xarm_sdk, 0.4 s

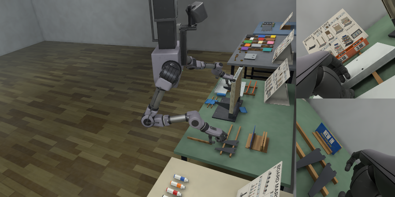R 351 -303 86, 26 -11 -96, 96 11 25, 29, tips 15 16 109, 24 77 109, 5 44 74, -11 40 66, -27 37 60. L 485 629 22, 34 -7 -94, -92 18 -35, 24, tips 15 -27 124, 22 -66 126, 5 -66 125, -11 -40 66, -27 -38 59. Base. Camera 297 -1497 1095, -27 83 -49, 96 25 -10
right.set_servo_cartesian([351.2, -303.5, 86.2, 165.4, 7.8, 94.3])
right.set_gripper_position(260)
right.move_thumb(15.4, 15.7, 108.8)
right.move_index(23.6, 76.6, 109.4)
right.move_middle(5.0, 43.5, 74.1)
right.move_ring(-11.3, 40.3, 65.9)
right.move_little(-27.0, 37.5, 59.7)
left.set_servo_cartesian([484.5, 628.9, 22.2, -159.7, -0.1, -101.2])
left.set_gripper_position(211)
left.move_thumb(15.4, -27.2, 124.5)
left.move_index(22.2, -66.2, 125.5)
left.move_middle(5.0, -65.8, 125.3)
left.move_ring(-11.3, -40.0, 65.7)
left.move_little(-27.1, -37.9, 59.5)
base.move(0.0, 0.0, 0.0)

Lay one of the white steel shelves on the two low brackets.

right.set_gripper_position(256)
right.move_index(23.8, 76.2, 110.1)
right.move_middle(5.0, 43.7, 73.6)
right.move_ring(-11.5, 40.2, 65.7)
right.move_little(-27.3, 37.3, 59.2)
left.set_servo_cartesian([485.2, 628.0, 20.0, -159.8, -0.1, -101.2])
left.set_gripper_position(165)
left.move_thumb(15.4, -30.7, 124.5)
left.move_index(21.7, -62.2, 125.5)
left.move_middle(5.0, -62.3, 125.3)
left.move_ring(-11.5, -40.5, 65.6)
left.move_little(-27.1, -37.9, 59.6)
